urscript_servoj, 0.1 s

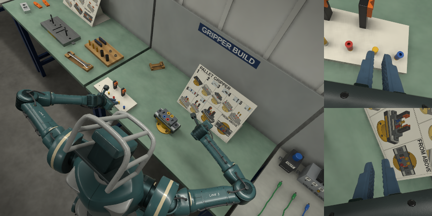R joints 94 59 -96 117 53 -68 1, 541 -244 175, 66 -2 -75, 68 -41 61, 14. L joints 100 74 -124 118 -139 30 54, 502 299 76, 68 -22 -70, -31 -95 -1, 14. Torso joints 461. Base. Camera -185 -212 1253, 55 17 -82, 44 -89 11
servoj([1.6460, 1.0223, -1.6749, 2.0353, 0.9278, -1.1884, 0.0150]) # right
rq_move(222) # right
servoj([1.7470, 1.2938, -2.1724, 2.0509, -2.4234, 0.5292, 0.9426]) # left
rq_move(222) # left
set_torso([0.461])
set_base([0.000, 0.000, 0.0000])

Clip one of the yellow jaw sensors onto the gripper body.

servoj([1.6410, 1.0219, -1.6720, 2.0348, 0.9249, -1.1885, 0.0151]) # right
servoj([1.6623, 1.2624, -2.1075, 2.0007, -2.4399, 0.5155, 0.9530]) # left
rq_move(194) # left
set_torso([0.462])
set_base([0.000, 0.000, -0.0001])
